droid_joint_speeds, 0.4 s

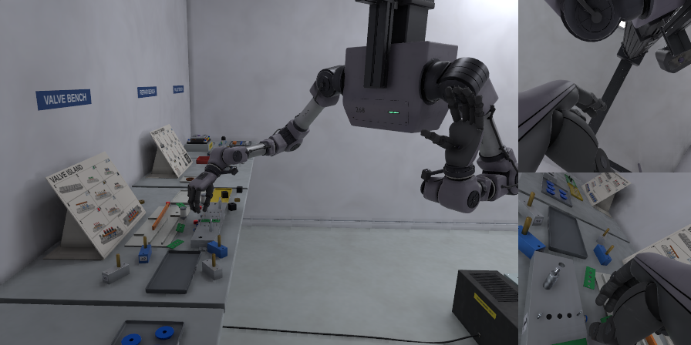R joints -11 46 101 54 -41 -12, 464 -455 87, 16 6 -99, 95 27 16, 22, tips 15 28 125, 22 65 126, 5 65 125, -11 40 66, -27 37 60. L joints -40 11 137 7 69 5, 244 277 483, 76 -17 62, 61 -13 -78, 96, tips 15 12 123, 26 -105 124, 5 -106 125, -16 -106 122, -40 -102 103. Torso joints 578. Base. Camera 1071 698 545, -59 -77 -24, -80 60 1

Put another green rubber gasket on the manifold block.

[0.05, -0.39, 0.04, -1.16, -0.04, 0.99, 0.77, 0.000, 0.000, 0.000, 0.000, 0.000, 0.000, 0.000, 0.000, 0.000, 0.000, 0.000, 0.000, 0.000, 0.000, 0.000, 0.00, 0.00, 0.00, 0.00, 0.00, 0.00, 0.00, 0.000, 0.000, 0.000, 0.000, 0.000, 0.000, 0.000, 0.000, 0.000, 0.000, 0.000, 0.000, 0.000, 0.000, 0.000, 0.000, 0.000, 0.000, 0.000]
